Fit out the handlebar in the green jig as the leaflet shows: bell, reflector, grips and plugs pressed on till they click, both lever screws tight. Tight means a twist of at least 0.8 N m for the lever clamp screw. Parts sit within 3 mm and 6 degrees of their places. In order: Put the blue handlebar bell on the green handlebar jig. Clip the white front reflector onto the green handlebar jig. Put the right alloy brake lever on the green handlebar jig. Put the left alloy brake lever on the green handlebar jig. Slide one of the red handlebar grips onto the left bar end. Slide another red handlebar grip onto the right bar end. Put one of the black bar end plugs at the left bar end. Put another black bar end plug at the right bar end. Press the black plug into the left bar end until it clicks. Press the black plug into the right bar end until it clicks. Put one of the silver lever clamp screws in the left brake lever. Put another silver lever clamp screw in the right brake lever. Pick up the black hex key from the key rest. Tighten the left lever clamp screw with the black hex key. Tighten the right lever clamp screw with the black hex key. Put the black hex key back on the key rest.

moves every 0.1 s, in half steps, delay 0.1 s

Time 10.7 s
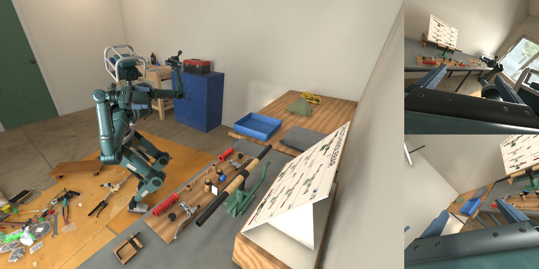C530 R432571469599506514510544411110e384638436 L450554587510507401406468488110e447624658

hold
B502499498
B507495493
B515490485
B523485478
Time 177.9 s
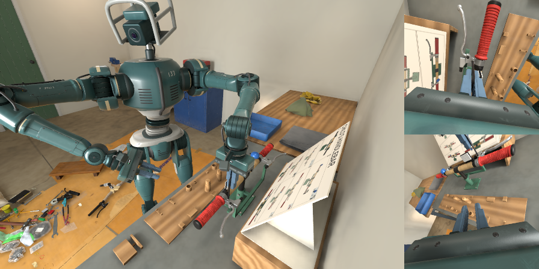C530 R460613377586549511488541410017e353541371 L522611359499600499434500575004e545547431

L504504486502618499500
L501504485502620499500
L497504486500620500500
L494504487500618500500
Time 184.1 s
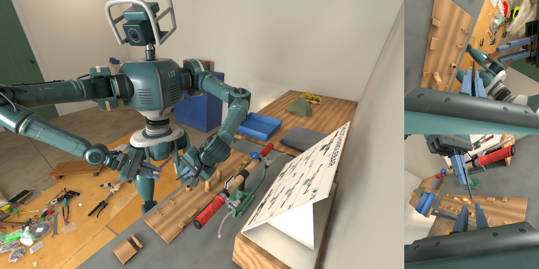C530 R461614377586549511488541410017e353543370 L481614378450577540431437536004e536560425

R544522506501502497500
R540522505
R537522504
R535520503
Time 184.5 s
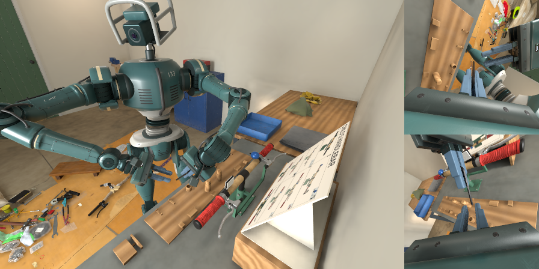C530 R470619378587548511488542410017e357557368 L481614378450577540431437536004e536560425

R531518504
R518510504
hold
hold
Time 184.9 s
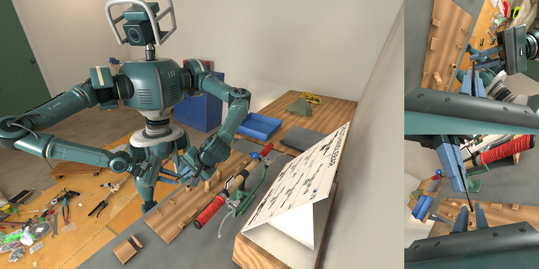C530 R477622379587548511488542410017e360565367 L481614378450577540431437536004e536560425

R499500498500500500483
hold
hold
hold
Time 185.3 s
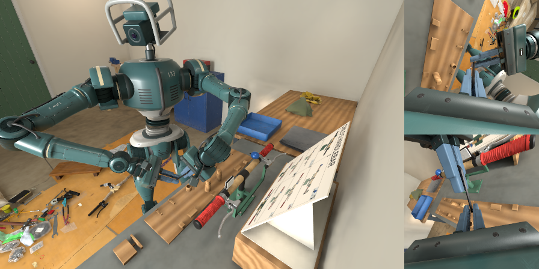C530 R477622379587548511488542410005e361565367 L481614378450577540431437536004e536560425

hold
hold
L500500500500500500515
hold
hold
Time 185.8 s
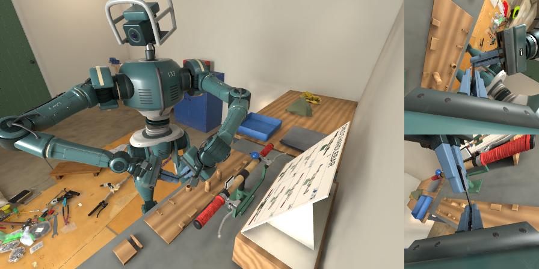C530 R477622379587548511488542410004e361565367 L481614378450577540431437536012e536560425

hold
L507490495
L517474488
L525460481
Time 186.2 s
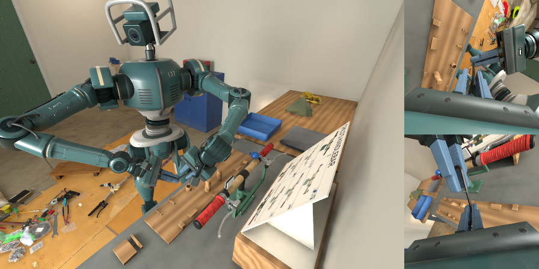C530 R477622379587548511488542410004e361565367 L482613377450577540431437536019e536560425

L530454477
L531452474
L526458478
R492502501504506501500 L516472486
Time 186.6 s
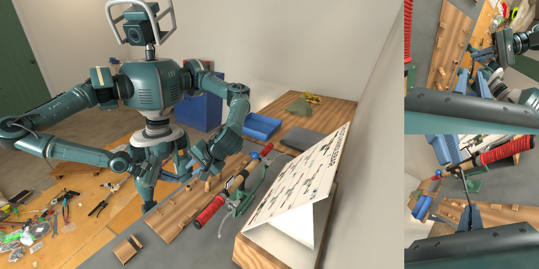C530 R477622379587548511488542410004e361565367 L488603372450577540431437536019e534555423

R478506499511518502500 L508488493
R461512492519532506500
R447518487526542508500
R440522480530550509500e444538558
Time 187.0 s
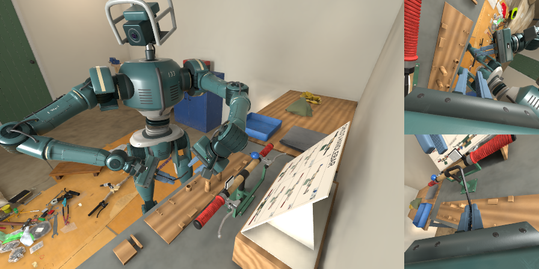C530 R471624378586550502472550418004e354572373 L490601371450577540431437536019e533554422

R445524475533552510500
R452526470533552510500
R454530465533554510500 L500500500
R459530461531554510500
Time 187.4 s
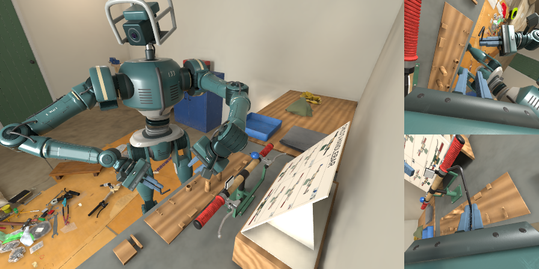C530 R459630372580558483443564448004e343579383 L490601371450577540431437536019e533553422

R463532455533552510500
R468536452533552510500
R468536452533552510500e510514499
R469536454531552510500e514512493
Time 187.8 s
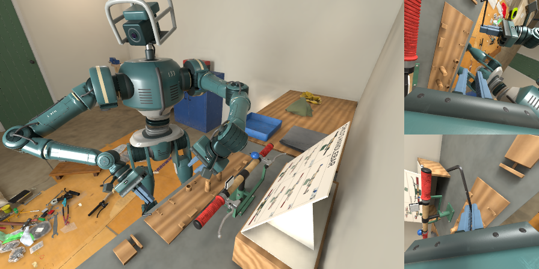C530 R452637363566569470426567490004e342582387 L490601371450577540431437536019e533553422

R468534452531552510500
R469538454533554510500
R470536455531552510500
R472544463527544510500
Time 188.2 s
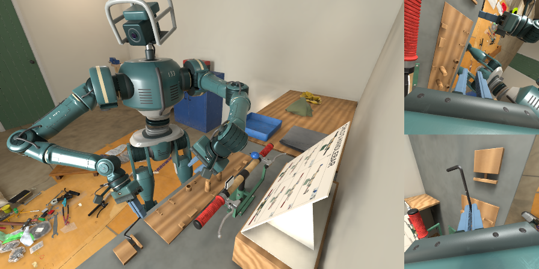C530 R445644353548581466427559534004e345585385 L490601371450577540431437536019e533553422

R479552471519532506500
R487558486511518502500
R494554494504508501500
R497538499e509510501
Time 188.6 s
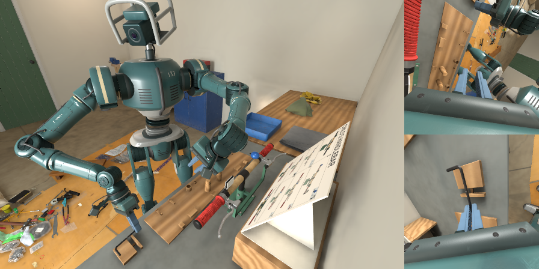C530 R441655348539587468434550556004e349590385 L490601371450577540431437536019e533553422

hold
hold
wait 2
R500500500
R503504501
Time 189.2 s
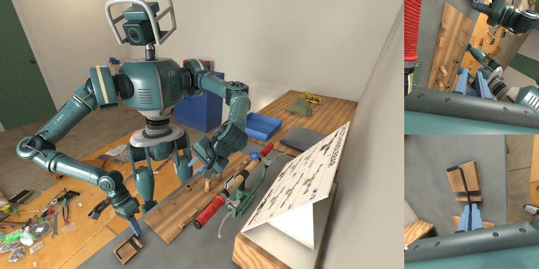C530 R441659348538587468434550556004e350592385 L490601371450577540431437536019e533553422

R503508501501500502500
R503510501
R500510500
R498510501
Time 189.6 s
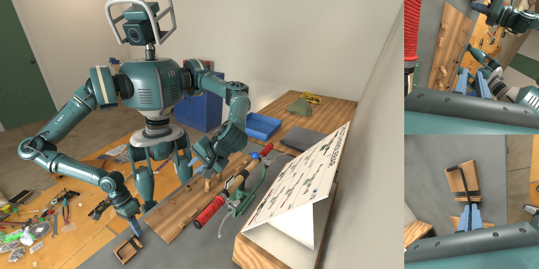C530 R442660348538587468434550556004e351592385 L490601371450577540431437536019e533553422

R498508501
R498510501
R500500500500500500500
hold
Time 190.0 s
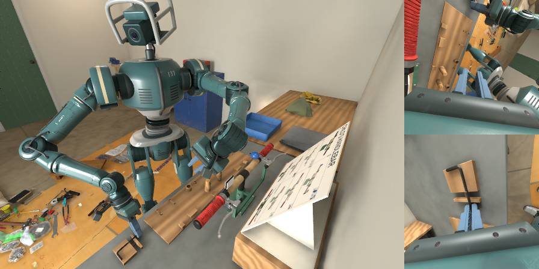C530 R442661348538586467433550555004e351593386 L490600371450577540431437536019e533553422

hold
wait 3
R500500500500500500510
hold
hold
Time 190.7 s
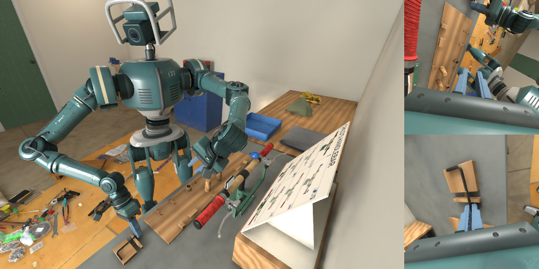C530 R442661348538587467433550555005e351593386 L490601371450577540431437536019e533553422

hold
L501500502500500500531
R495492504 L508498516495500498500
R490480508 L519496538490500495500
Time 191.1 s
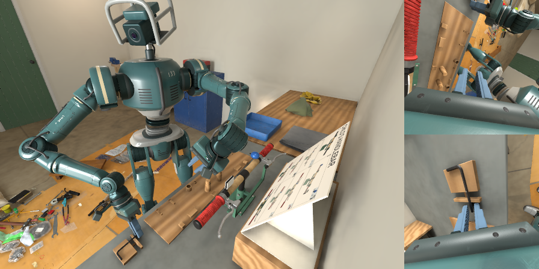C530 R442661348538587467433550555014e351593386 L490601371450577539431437536024e533553423

R489470510 L532494563483502493500
R489468512500502500536 L541492581478502491500
R489462510 L545492592477502489500
R489454510 L548490596477502489500
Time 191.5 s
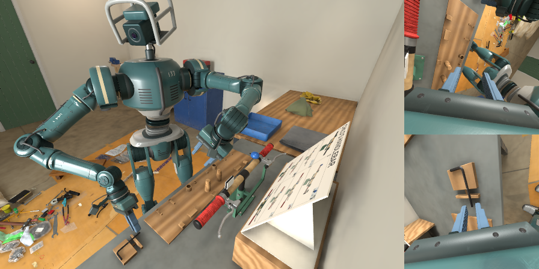C530 R439655350538587467434550556024e348590386 L497599385455585529428447545050e549550435

R488440508 L548490596475502490500
R488428508 L547490594475502490500
R490426508 L545492592477502489500
R490430508 L544492591479504488500
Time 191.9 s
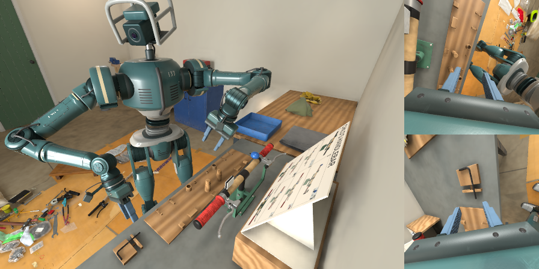C530 R437641352538587467434550556050e344584386 L507598405463592513425462554050e565547459

R492448507e487468494 L536492572482502491500
R495464504 L526494550488502496500e513494574
R496480501 L515496526495502498500
L506500511
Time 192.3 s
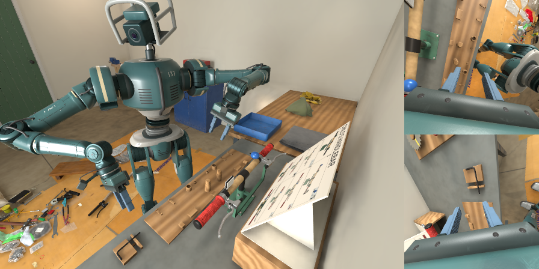C530 R435631353538587467434550556050e341577385 L513596419468595502424473559050e571546480

hold
L500500500
L500500500500500500500
hold
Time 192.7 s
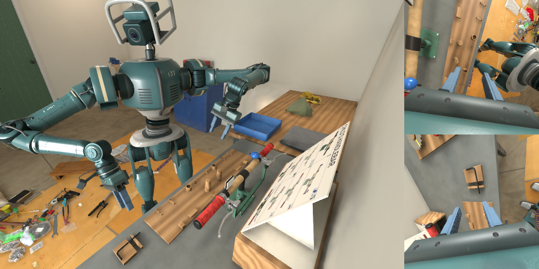C530 R435631353538587467434550556050e340577385 L514596419468595503424473559050e571545482

hold
hold
hold
hold
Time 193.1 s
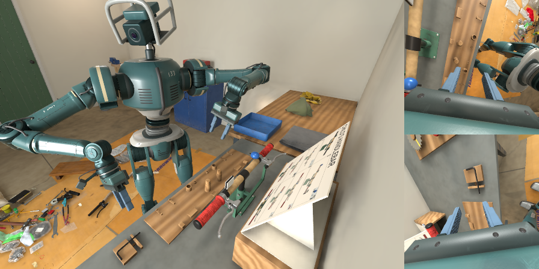C530 R435631353538587467434550556050e341577385 L514596419468595502424473559050e571545482

hold
hold
hold
hold
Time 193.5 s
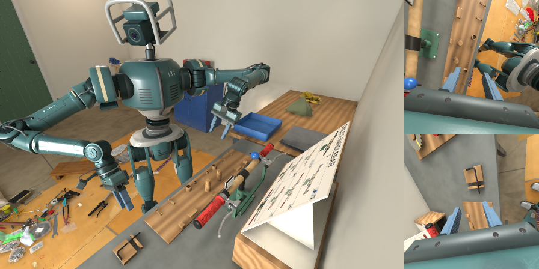C530 R435631353538587467434550556050e341577385 L514596419468595502424473559050e571545482

done
